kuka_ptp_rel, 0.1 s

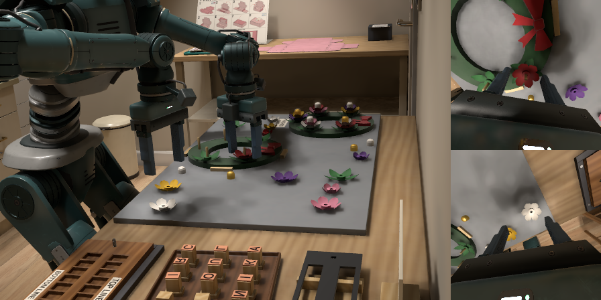R joints 98 73 -108 138 -96 81 -95, 301 -259 103, 0 0 -100, -33 -94 0, 75. L joints 66 13 -79 98 -113 97 -40, 397 -11 48, 0 0 -100, 86 -52 0, 63. Torso joints 373. Base. Camera 702 -1291 453, -25 92 -29, 97 24 -7

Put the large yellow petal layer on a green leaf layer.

R: PTP_REL {A1 -0.32, A2 -0.68, A3 -0.07, A4 0.25, A5 -0.34, A6 -0.23, A7 0.97}
